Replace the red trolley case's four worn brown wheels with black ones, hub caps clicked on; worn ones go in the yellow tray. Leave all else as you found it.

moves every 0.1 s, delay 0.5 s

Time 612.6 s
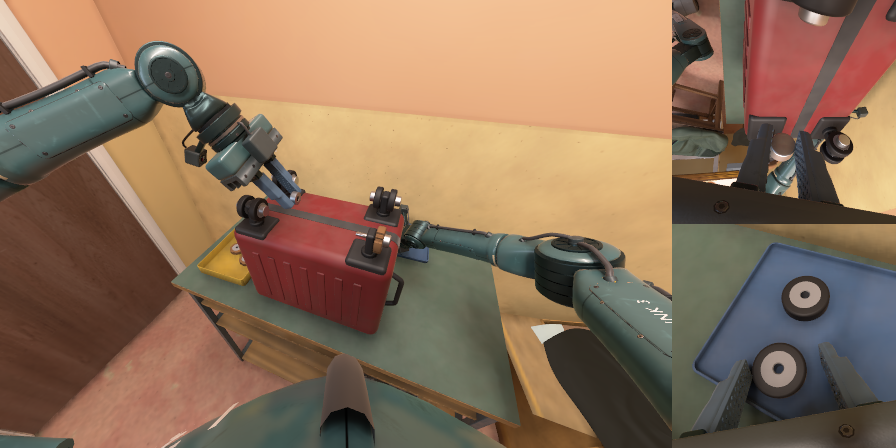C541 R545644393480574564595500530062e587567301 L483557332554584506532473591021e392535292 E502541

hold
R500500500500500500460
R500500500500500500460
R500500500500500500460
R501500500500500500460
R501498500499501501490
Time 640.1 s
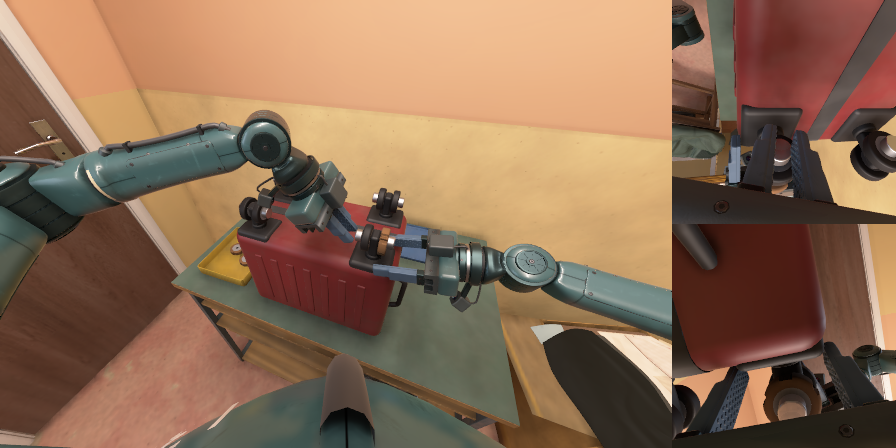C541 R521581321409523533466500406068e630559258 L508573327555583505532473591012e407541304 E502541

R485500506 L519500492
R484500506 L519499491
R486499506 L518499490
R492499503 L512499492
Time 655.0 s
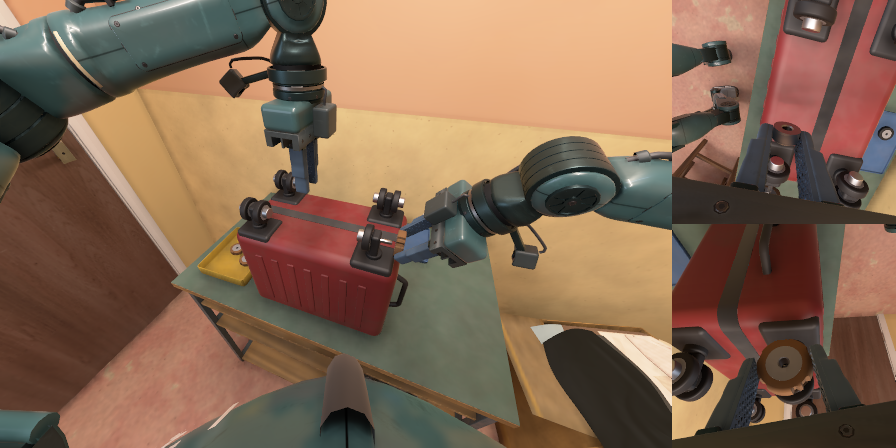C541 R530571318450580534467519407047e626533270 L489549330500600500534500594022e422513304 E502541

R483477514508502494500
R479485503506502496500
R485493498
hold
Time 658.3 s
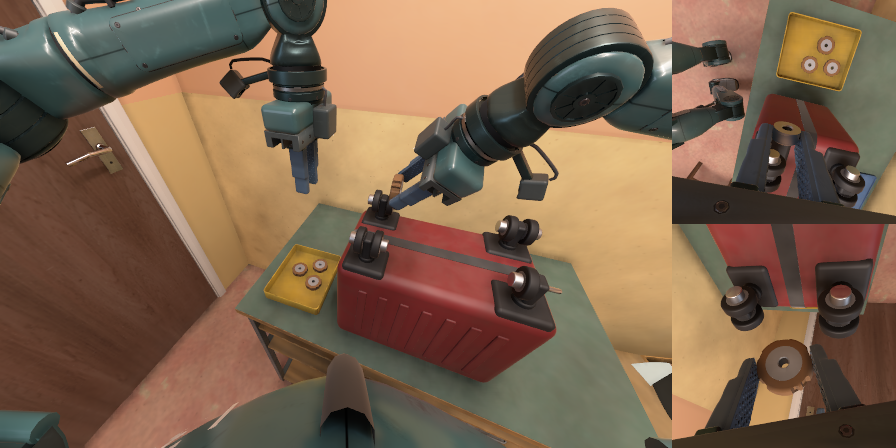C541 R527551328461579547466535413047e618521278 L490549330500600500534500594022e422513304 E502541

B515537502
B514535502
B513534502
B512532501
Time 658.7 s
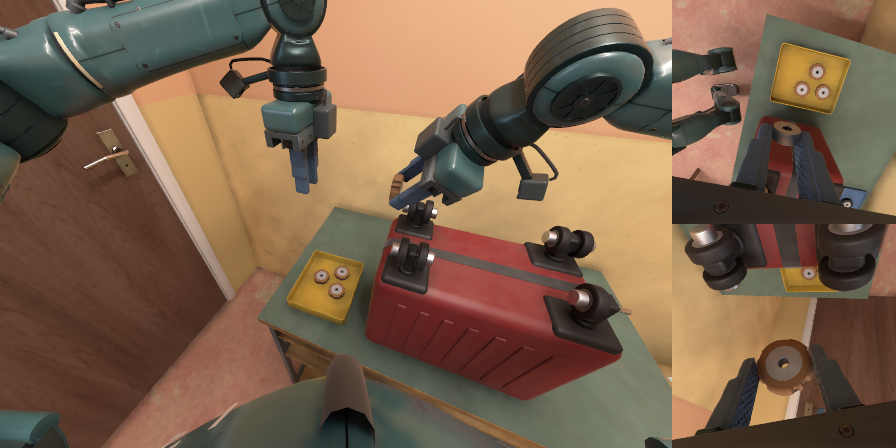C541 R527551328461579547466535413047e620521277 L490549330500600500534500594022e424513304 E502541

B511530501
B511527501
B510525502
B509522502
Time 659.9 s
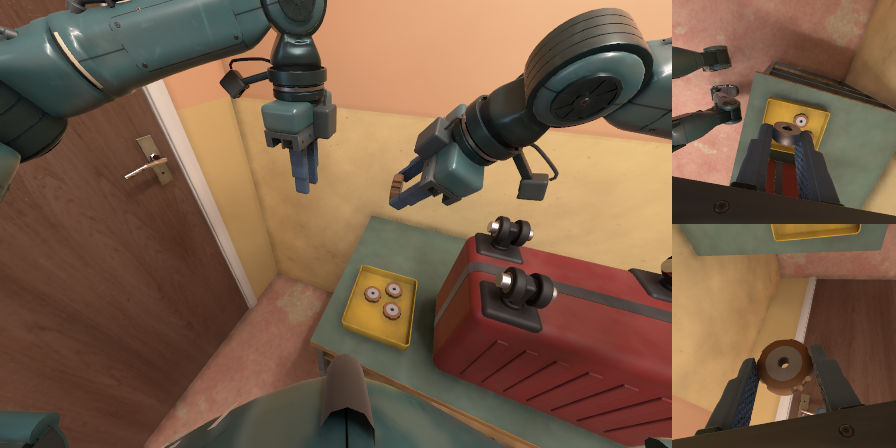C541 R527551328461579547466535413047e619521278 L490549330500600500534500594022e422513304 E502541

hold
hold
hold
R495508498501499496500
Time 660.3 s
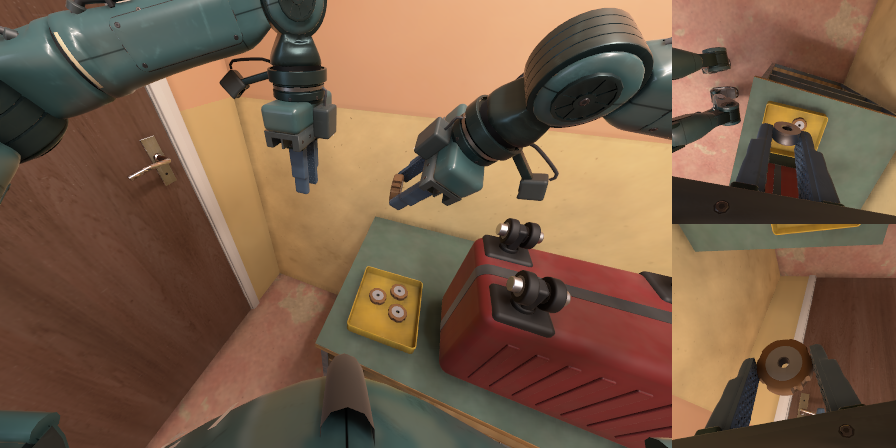C541 R527551328461579547466535413047e618521278 L490549330500600500534500594022e422513304 E502541

R489518496501497492500
R486531496502495486500
R488541496502493482500
R492549496502492479500
R496552497501491478500e469502526
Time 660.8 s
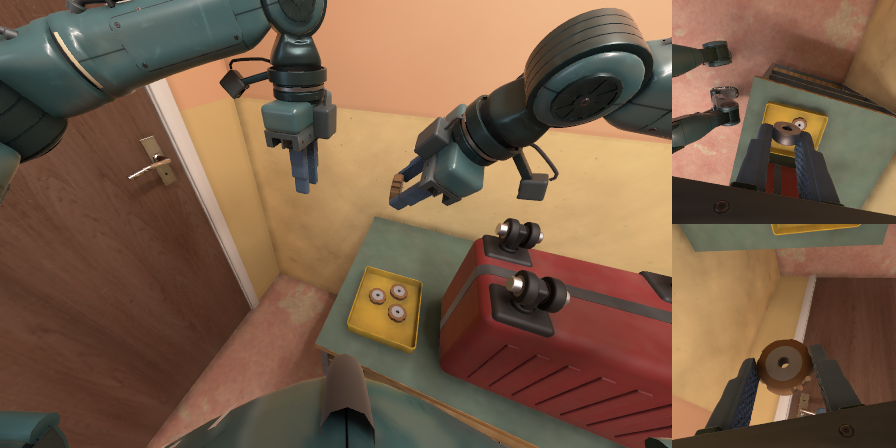C541 R527551328461579547466535413047e617520279 L489549330500600500534500594022e422513304 E502541

R498554498499490477500e468502525
R501554498498489476500e465505525
R503554499497489475500e464510525
R504553499496489476500e462512523
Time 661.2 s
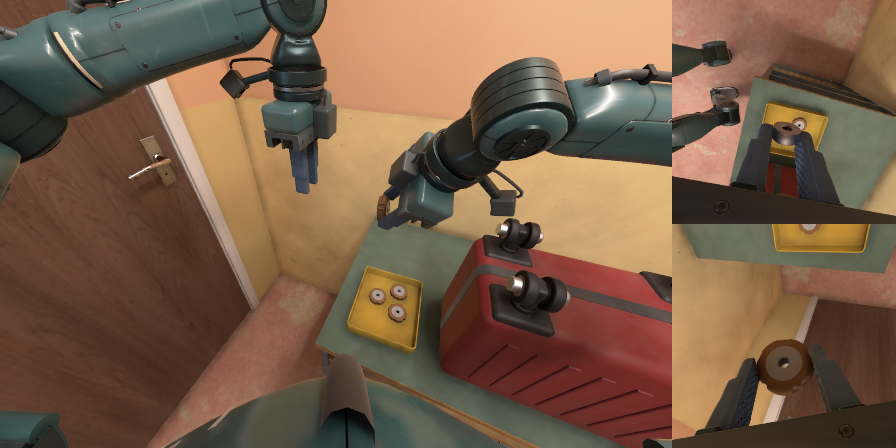C541 R522565327475585547482543412047e608520289 L489549330500600500534500594022e422513304 E502541

R505553499495489477500
R505552499494489477500
R506553499493490478500
R506553499492490479500
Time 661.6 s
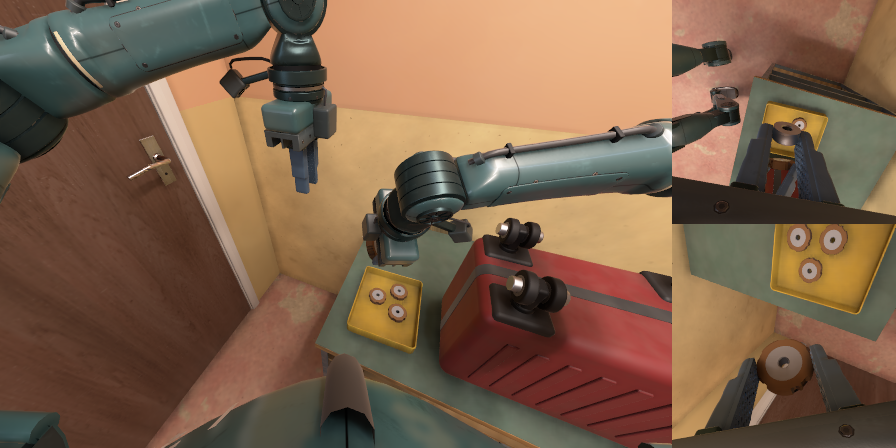C541 R521588326498590544511544411047e594522299 L490549330500600500534500594022e422513304 E502541

R507552499492490481500
R506550500492491483500e466529507
R505546500493494487500e472529503
R503540500495496491500e478526501
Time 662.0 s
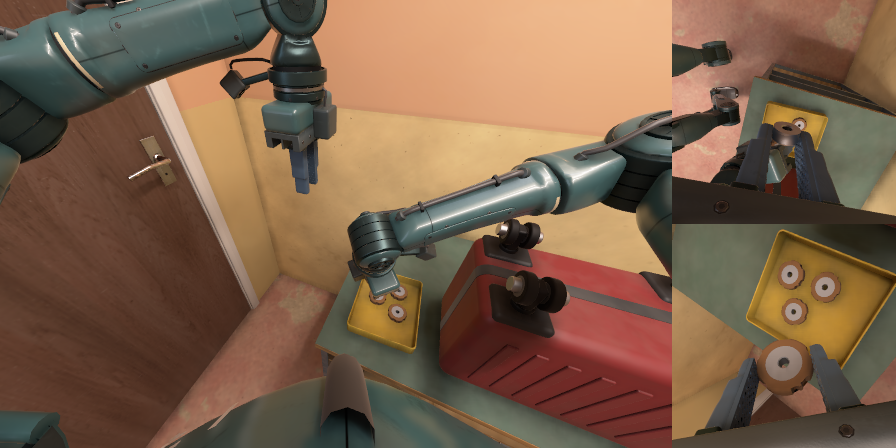C541 R524613325525589537540526412047e578531307 L489549330500600500534500594022e422513304 E502541

R502531499
R500522499499499499500
R500510500
hold
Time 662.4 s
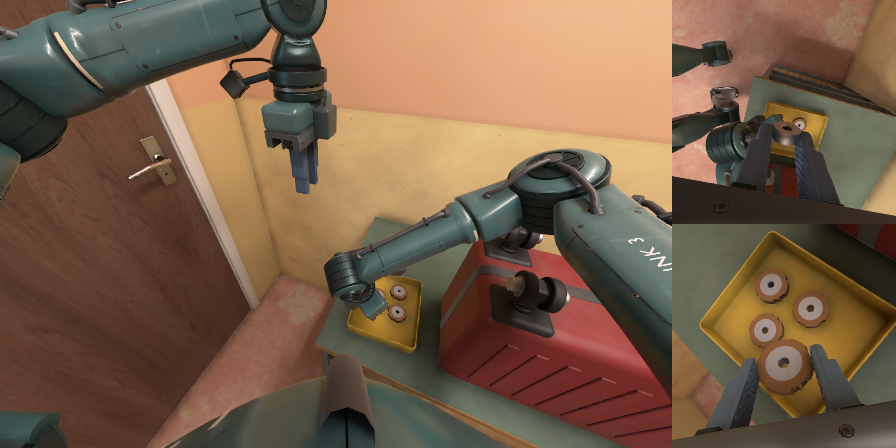C541 R526632325541585532554506416047e564543310 L490550330500600500534500594022e422513304 E502541

hold
R500500500
hold
R500500500500500500515
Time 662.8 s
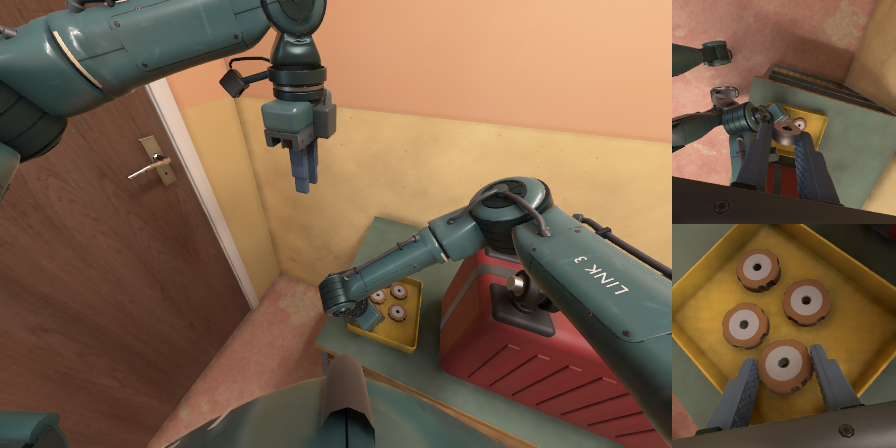C541 R527643325545584530556500417047e560550310 L489549330500600500534500594022e422513304 E502541

R500499500
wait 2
R500494500
R500483500
R500469499500499500500
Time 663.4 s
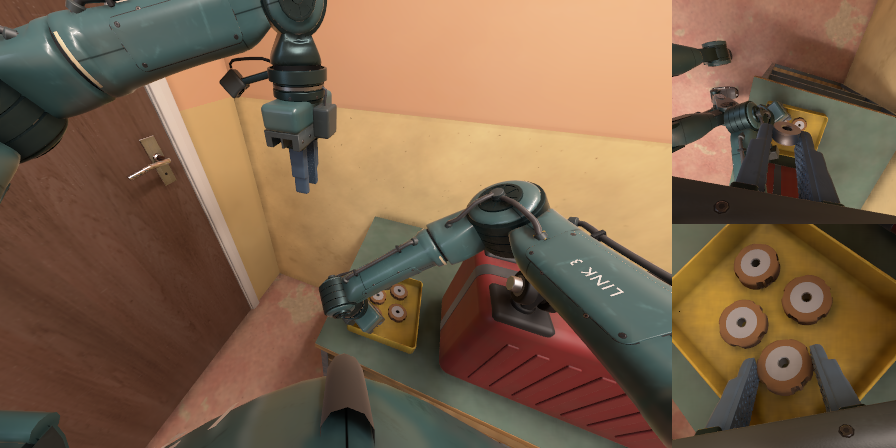C541 R527643325545584530556500417054e560550310 L489549330500600500534500594022e422513304 E502541

R500457498500497501500
R500449498500495502500e515460498
R501445497500492502500e518457495
R502444497500490502500
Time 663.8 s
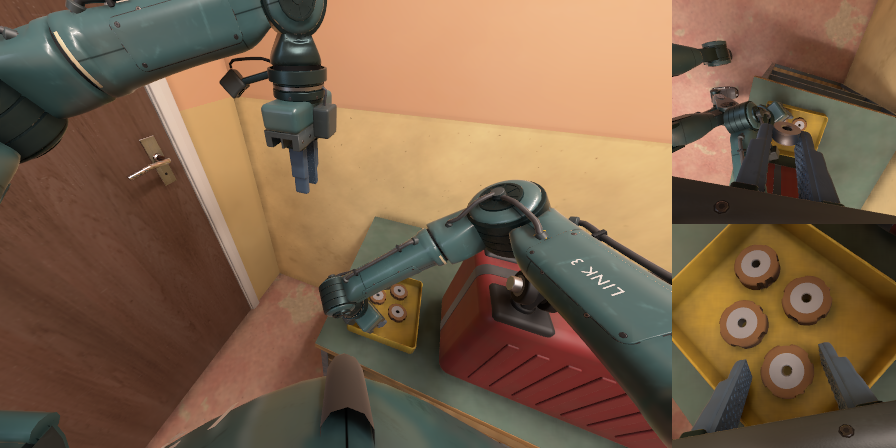C541 R527640325545584530556500417062e561548310 L489549330500600500534500594022e422513304 E502541

R504443497500489503500
R505444497500489503500
R507444497500489503500
R508445498501489502500e531466479
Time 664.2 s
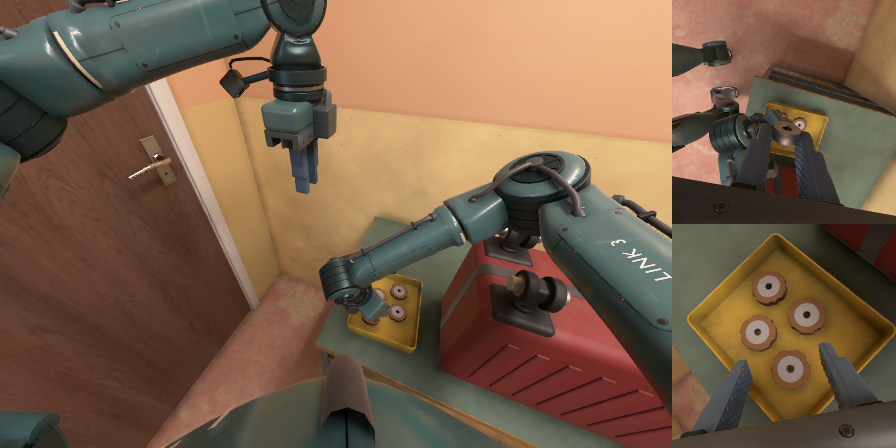C541 R527623324542585533560501420062e567532309 L489549330500600500534500594022e422513304 E502541

R510445499501489502500e533469476
R512445499501489502500e534474473
R515446500501489502500e536478469
R517447500501490502500
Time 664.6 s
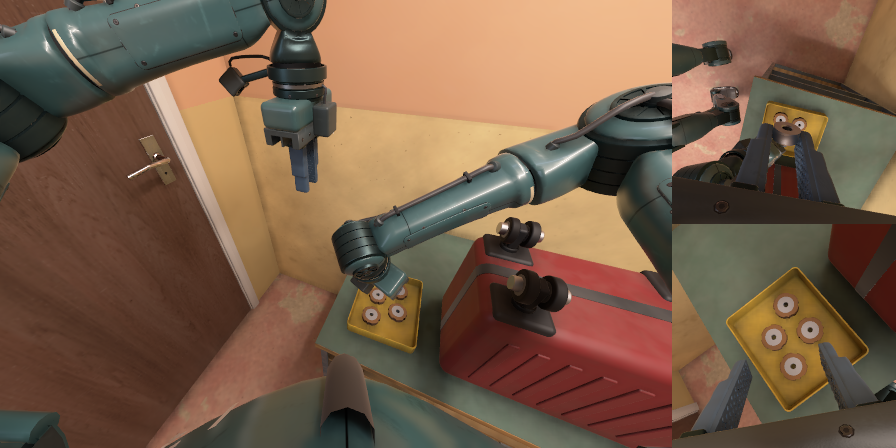C541 R528599323532586539572504431062e580517303 L489549330500600500534500594022e422513304 E502541

R518447501502491502500
R518451501502492501500
R518459501501493501500
R513472501500495501500
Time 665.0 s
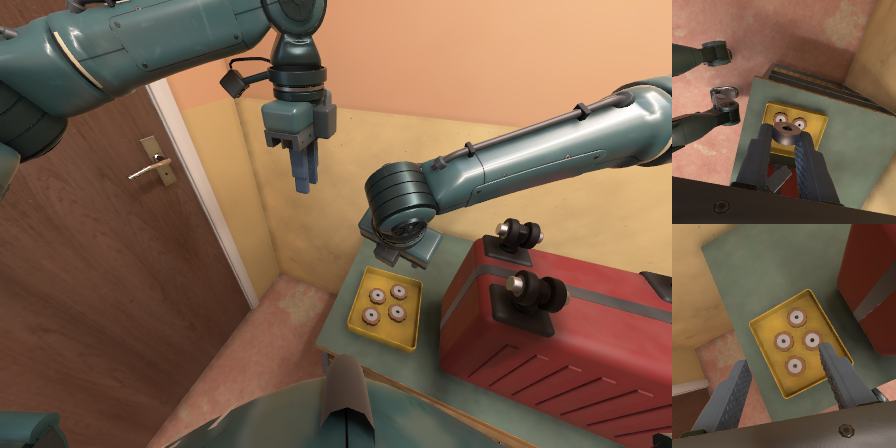C541 R533576322522587545582508444062e594506292 L489549330500600500534500594022e422513304 E502541

R506487501
R501497501
hold
hold
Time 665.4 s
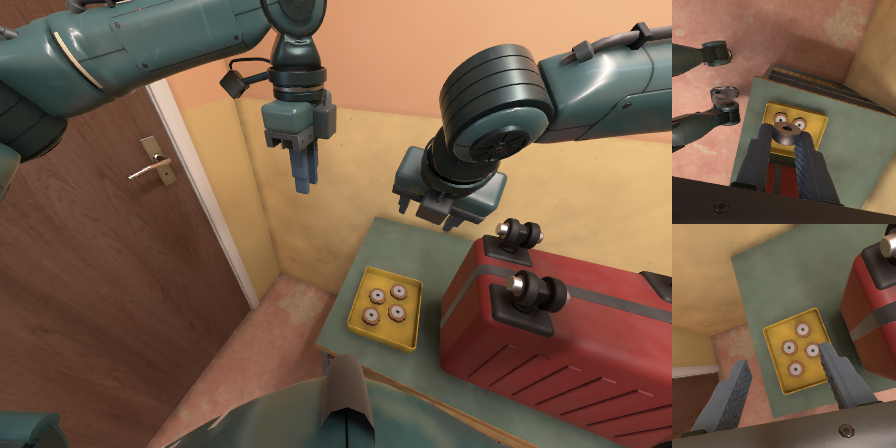C541 R541554323513586549589512456062e607503280 L489549330500600500534500594022e422513304 E502541

B499499500
B498495501
B496490502
B494484503
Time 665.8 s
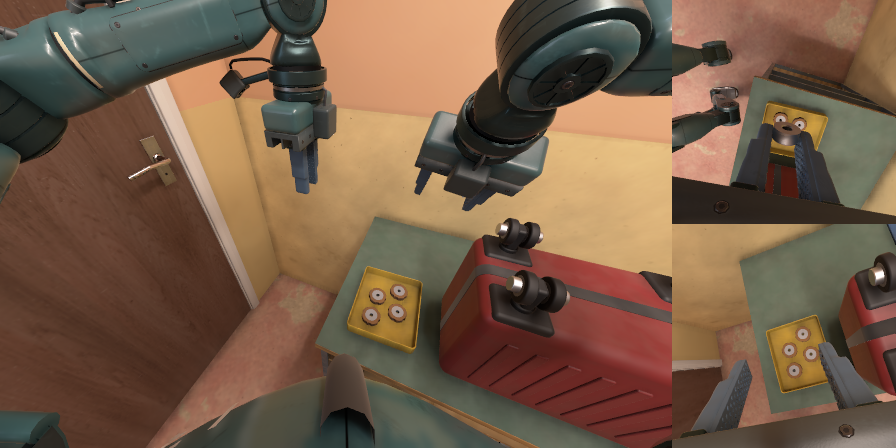C541 R543550323511586549590512458062e609503278 L489549330500600500534500594022e422513304 E502541

B491480504
B489475506
B487471507
B486468507
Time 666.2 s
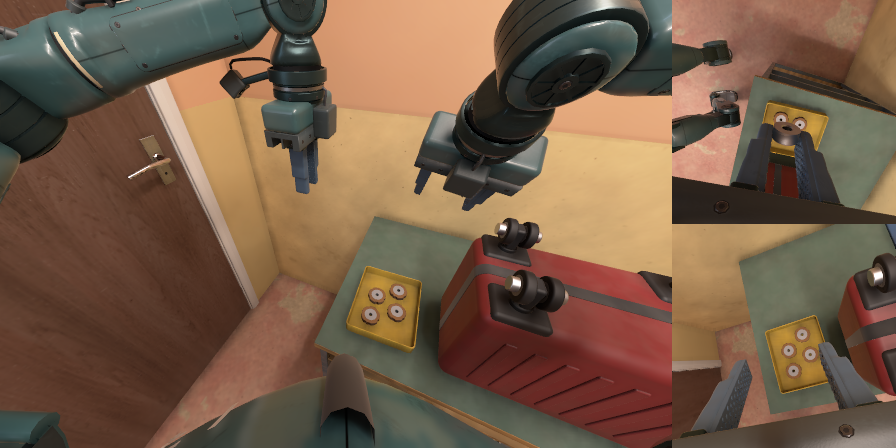C541 R543550323512586549590512458062e609503278 L490549330500600500534500594022e422513304 E502541

B485465507
B484463508
B484462509
B483462509
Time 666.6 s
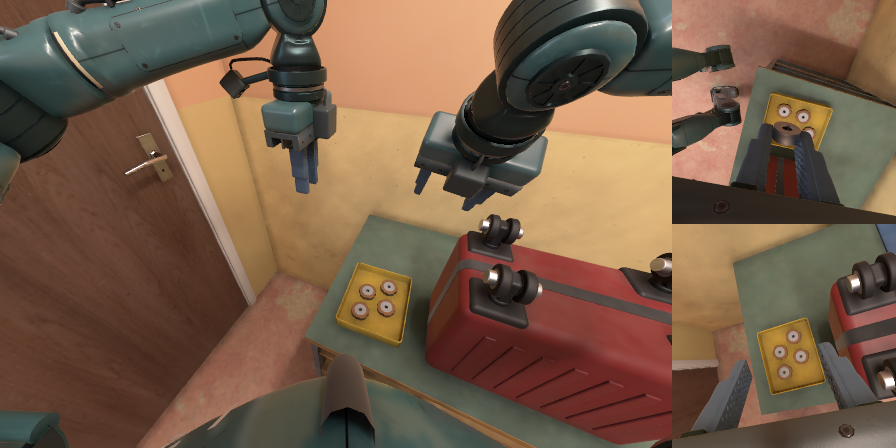C541 R543550323512586549590512458062e609503278 L490549330500600500534500594022e422513304 E502541

R500500500 B483462508
B484462508
B485464507
B486467507
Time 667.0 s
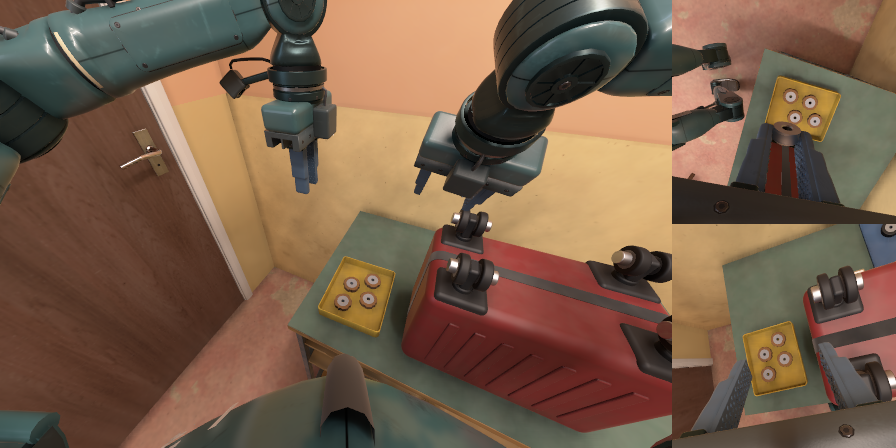C541 R543550323511586549590512458062e609503278 L489549330500600500534500594022e422513304 E502541

B487471506
B489474506
B491478505
B493483504
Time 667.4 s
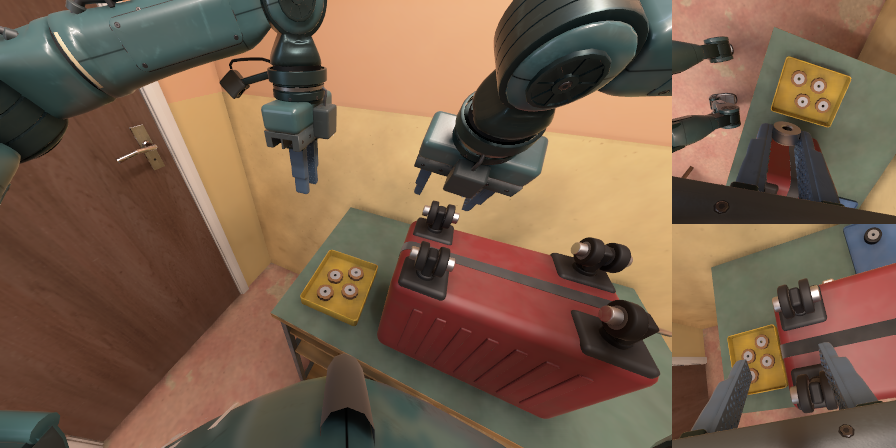C541 R543550323511586549590512458062e609503278 L489549330500600500534500594022e422513304 E502541

B495489502
B497494501
B498497501
B497495501
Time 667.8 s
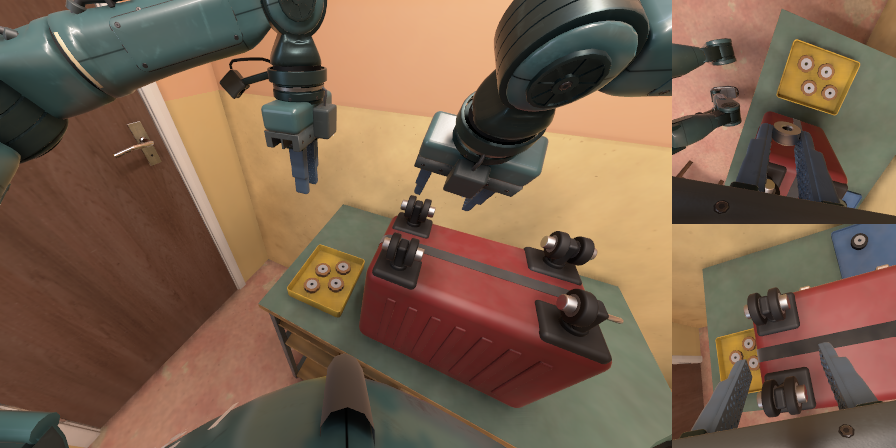C540 R543550323511586549590512458062e609503278 L489549330500600500534500594022e422513304 E502541

B494490502
B491484503
B488479505
B485474506
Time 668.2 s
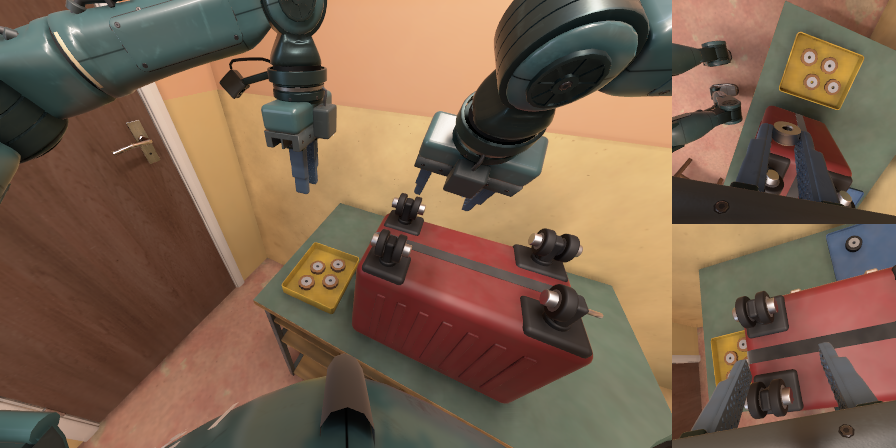C541 R543550323511586549590512458062e609503278 L489549330500600500534500594022e422513304 E502541

B483470506
B481467507
B480464507
B478463508
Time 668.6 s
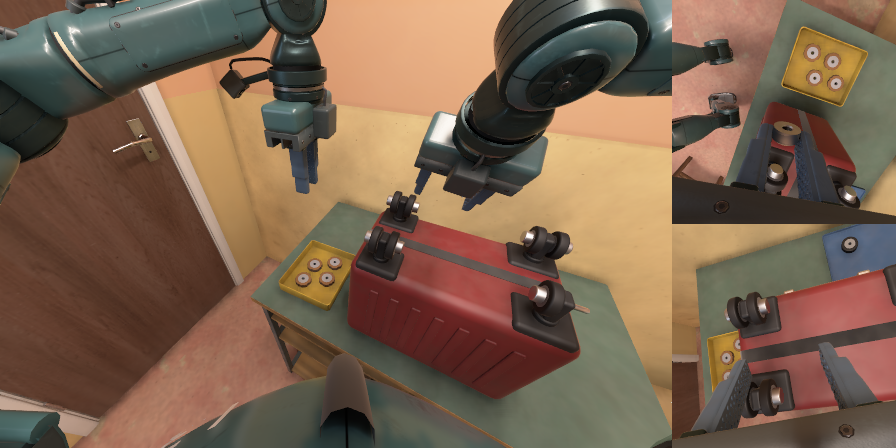C541 R543550323511586549590512458062e609503278 L489549330500600500534500594022e422513304 E502541

B478462508
B478462508
B479462508
B480464507
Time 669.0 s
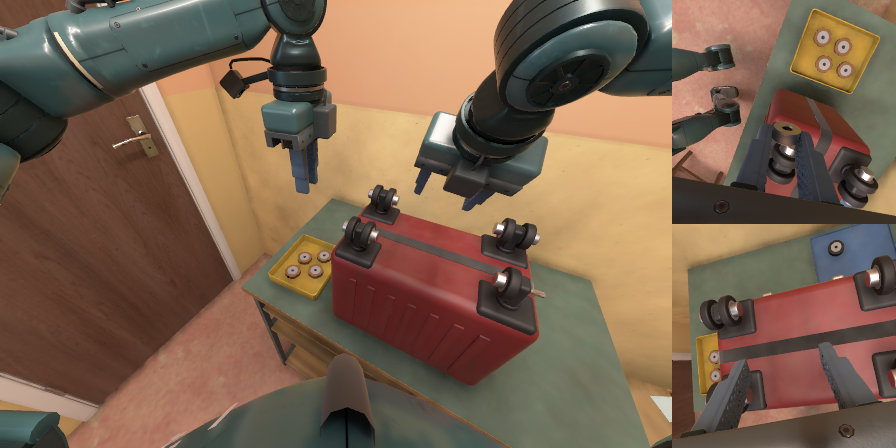C541 R543550323511586549590512458062e609503278 L490549330500600500534500594022e422513304 E502541

B481467507
B483471506
B485474506
B488478504
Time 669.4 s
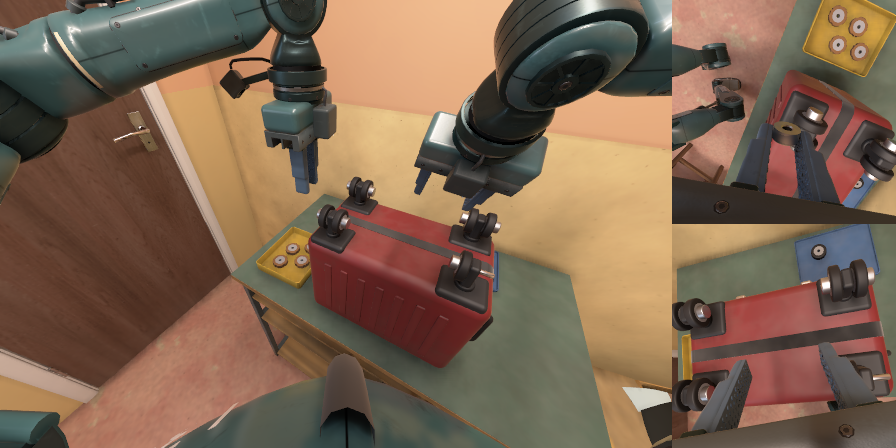C541 R543550323511586549590512458062e607503278 L489549330500600500534500594022e420513306 E502541

B490483503
B493489502
hold
hold
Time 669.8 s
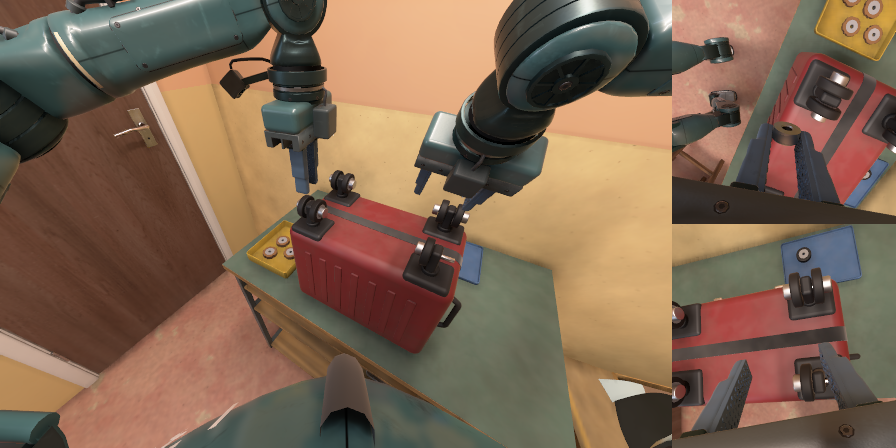C540 R543550323511586549590512458062e609503278 L489549330500600501534500594022e422513304 E502541

hold
hold
hold
hold
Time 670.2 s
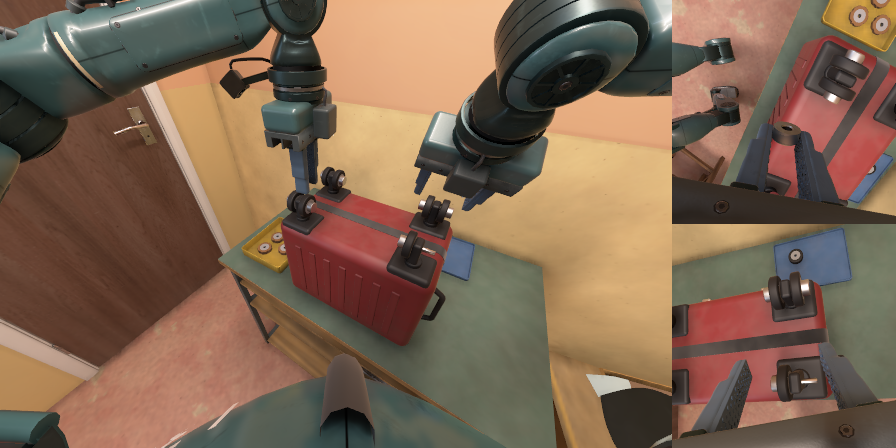C540 R543550323511586549590512458062e609503278 L489549330500600501534500594022e421513305 E502541

hold
R507502512501499500500
R514505525501498499500
R521509537501496499500
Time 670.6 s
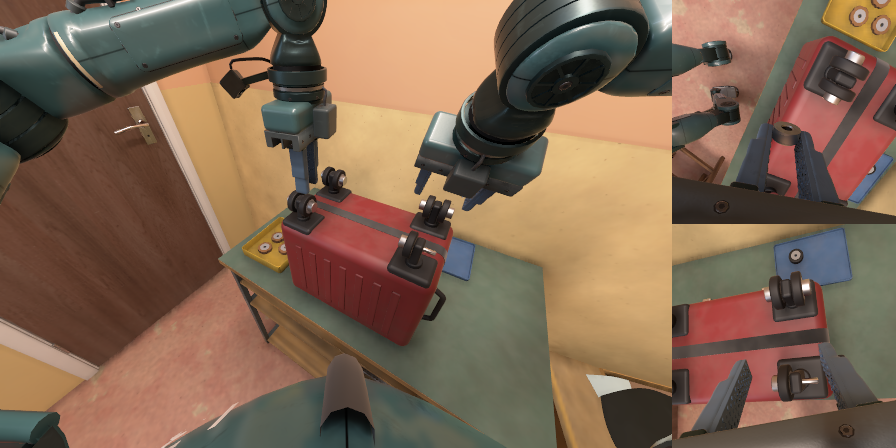C541 R543550323511586549590512458062e609503278 L489549330500600500534500594022e422513304 E502541

R524511543502495499500
R527514547503495499500e512518499
R528516548504494499500e509517500
R527520548504493498500e508517501
R526523546504493498500
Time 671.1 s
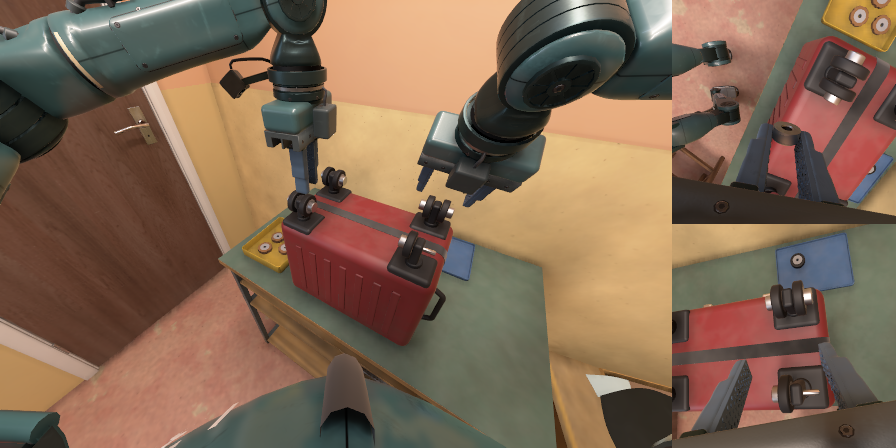C541 R547552332511586550591512461062e612507278 L489549330500600500534500594022e422513304 E502541

R524526545505493498500
R524528544505493498500
R523532542505493498500
R521535540505492498500
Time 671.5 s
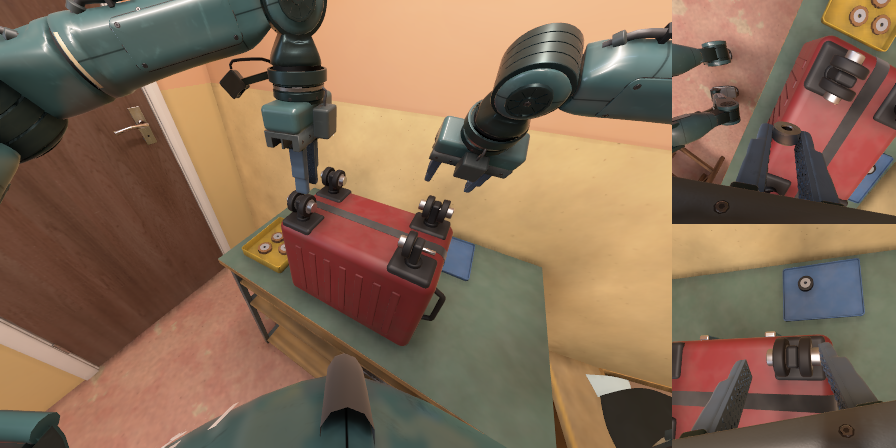C541 R557558349508584554594512468062e616515278 L490549330500600500534500594022e422513304 E502541

R519538538505492497500e497518509
R518541536506492497500e494518512
R516544533506492497500
R514546529505493498500
